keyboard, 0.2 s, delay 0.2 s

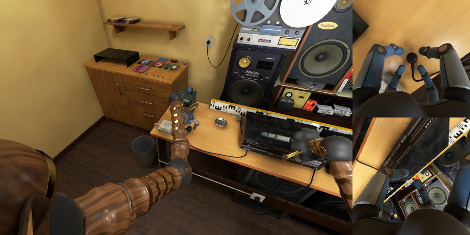R 572 597 491, 27 71 66, 30 -71 64, 27, tips 0 -23 179, 146 0 158, 0 24 179, -145 0 158. L 80 770 777, 30 94 15, 91 -24 -33, 62, tips 0 41 179, 40 0 178, 0 -40 179, -41 0 179. Camera 814, 0 66 75, 100 0 0

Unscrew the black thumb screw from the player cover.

L> r18
